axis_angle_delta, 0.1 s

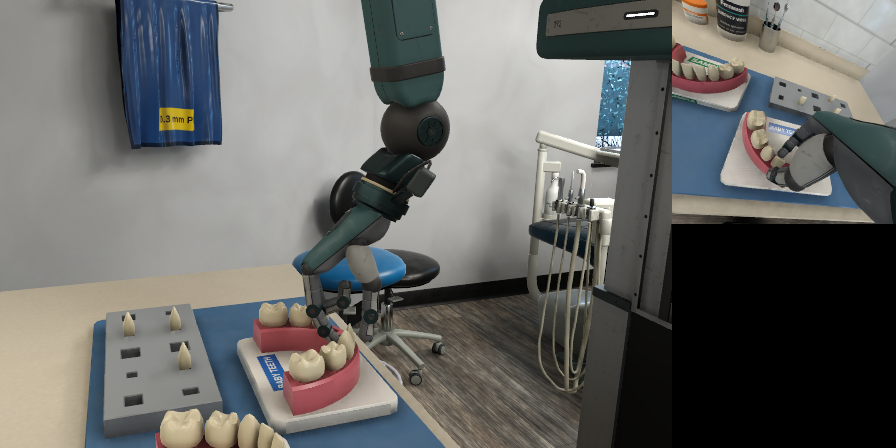R 444 41 971, -11 29 -95, 91 -36 -21, 9, tips 16 30 125, 15 64 126, 7 43 69. Base. Camera 660 630 1248, -31 -92 -24, -95 32 1

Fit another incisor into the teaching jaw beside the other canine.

position: 0.1 0.0 1.5; rotation: -0.90 0.01 -0.44 0.2; gripper: 0.9; thumb: -0.1 0.0 0.0; index: 0.0 0.0 0.0; middle: 0.0 -0.1 0.3
base: 0.0 0.0 0.0
